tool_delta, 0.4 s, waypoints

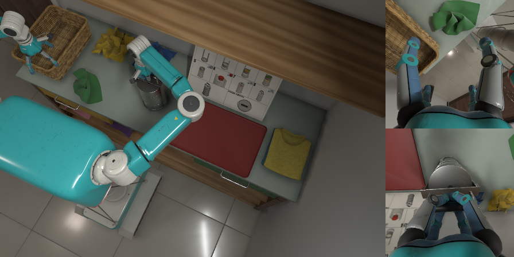R -199 1092 637, -1 100 1, -32 -2 95, 0, tips 0 -5 124, 6 0 124, 0 5 123, -6 0 124. L -651 1055 706, 0 100 -1, 92 0 -40, 126, tips 0 73 123, 73 0 123, 0 -73 123, -73 0 123. Base. Camera 1330, 0 94 34, 100 0 0

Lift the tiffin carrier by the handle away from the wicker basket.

R501501492500500500500t500534467i457500448m500459451r544500447 L499500500
